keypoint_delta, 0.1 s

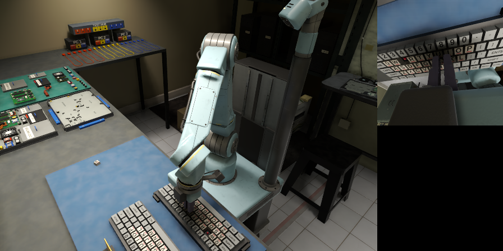R 6 592 465, 0 100 0, -62 0 79, 6. Camera 1508, 0 56 83, 100 -1 0

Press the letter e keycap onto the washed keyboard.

R481497513511500487489500513
